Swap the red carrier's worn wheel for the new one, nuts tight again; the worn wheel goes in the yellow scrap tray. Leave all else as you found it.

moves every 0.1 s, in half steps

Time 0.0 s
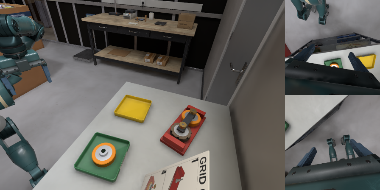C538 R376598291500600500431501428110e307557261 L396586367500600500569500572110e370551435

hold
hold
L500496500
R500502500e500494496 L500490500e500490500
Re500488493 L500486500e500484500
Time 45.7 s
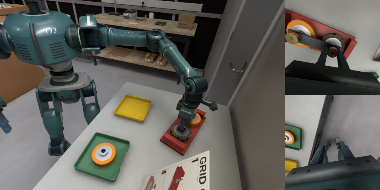C538 R391598324500600500403500475051e319528341 L549627358499600500458499409030e517554424

L502498499501388497500
L502498499501388497500e499494498
L502498499502388496500
L502498499502390496500
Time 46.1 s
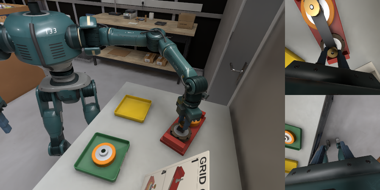C538 R391598324500600500403500475051e319529341 L549627358499600500538500407030e517553424

L502498499501390497500
L502498499501396497500e498490497
L503494501502434499500
L501490502500476500500
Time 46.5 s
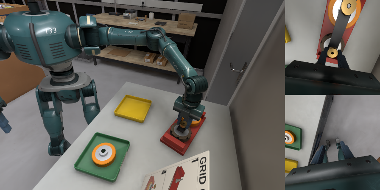C538 R391598324500600500403500475051e319528341 L549627358500600501583500444030e517552423

hold
L500498500
L500500500500500500500
hold
L500498500
L500488500
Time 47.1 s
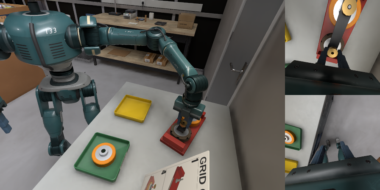C538 R391598324500600500403500475051e319528341 L549626358500600500584500445030e517552424

L500478500
L500470500500502500500
L496468498500508500500
L481476488500536500500
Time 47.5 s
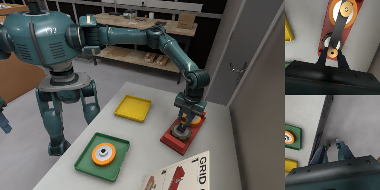C538 R391598324500600500403500475051e319528341 L549620358500600500582500443030e517550425

L465486477500568500500
L453494471503588501500
L450498470503594501500
L450500470500596500500
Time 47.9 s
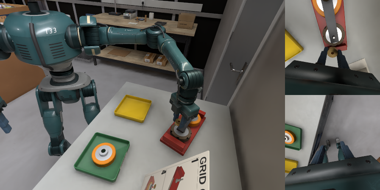C538 R391598324500600500403500475051e319528341 L540618353500600501536501407030e517550422

L450500470498598501500e496494486
L449500468499598503500e493490478
L449500468501598502500
L449512468500598500500
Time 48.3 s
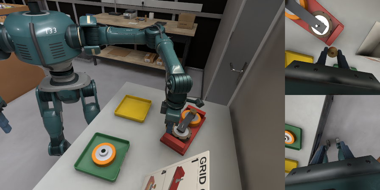C538 R391598324500600500403500475051e319528341 L529618346500600500465500406030e516549418

L453528471500594500500
L461550475501576502500
L472566482501554502500
L485576491500532500500
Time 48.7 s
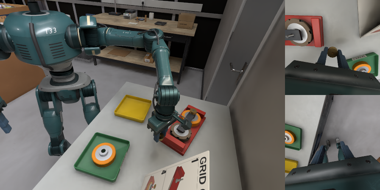C538 R391598324500600500403500475051e319528341 L521626341500600501423500437030e514552412

L492576495497516499500
L497572499497506499500
L500560500500502500500
L500542500
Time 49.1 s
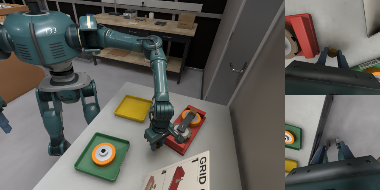C538 R391598324500600500403500475051e319528341 L519644340500600500416500446030e513559409

L500524500
L500510500
hold
hold
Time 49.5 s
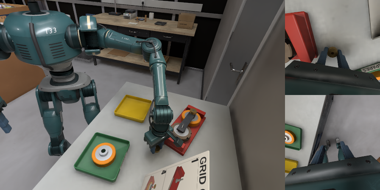C538 R391598324500600500403500475051e319528341 L519647340500600500416500446030e512560408

L500502500500500500514
hold
hold
hold
